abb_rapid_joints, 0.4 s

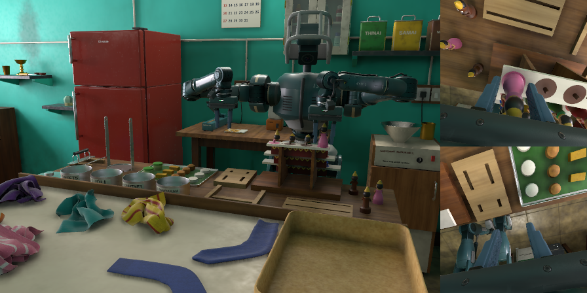R joints 92 72 -72 125 -78 105 -125, 344 -293 212, 0 0 -100, -1 -100 0, 42. L joints 102 33 -90 94 100 -95 62, 477 127 204, 1 0 -100, 1 -100 0, 44. Torso joints 329. Base. Camera 1822 228 475, -92 -33 -22, -34 94 1
T_ROB_R: MoveAbsJ [92.4,72.2,-72.5,125.4,-77.6,105.4,-124.6], vmax, fine, tool0;
T_ROB_R: g_MoveTo 42.2;
T_ROB_L: MoveAbsJ [101.7,32.8,-90.0,93.6,100.1,-95.4,61.6], vmax, fine, tool0;
T_ROB_L: g_MoveTo 44.2;
Set_torso [328.8];
Set_base [0.0,0.0,0.0];

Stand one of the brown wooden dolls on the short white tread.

T_ROB_L: MoveAbsJ [102.0,32.7,-89.7,93.4,100.4,-95.8,61.6], vmax, fine, tool0;
T_ROB_L: g_MoveTo 42.2;
Set_base [0.0,-0.1,0.0];
